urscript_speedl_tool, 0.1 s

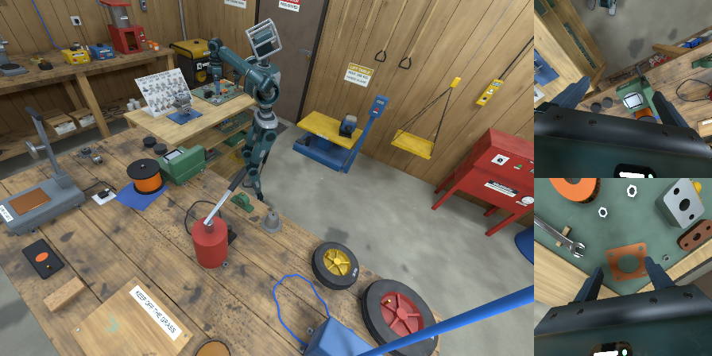R -209 962 2348, 1 100 1, -38 -1 93, 73. L -221 535 1251, -1 100 0, 25 0 -97, 110. Base. Camera 1887, 8 69 72, 99 -12 0

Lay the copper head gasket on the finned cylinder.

speedl(in_tool([-0.057, 0.035, 0.010, 0.00, 0.09, 0.08]), a=5) # right
rq_move(87) # right
speedl(in_tool([0.000, 0.000, 0.000, 0.00, 0.00, 0.00]), a=5) # left
rq_move(0) # left
set_base([0.000, 0.000, 0.00])
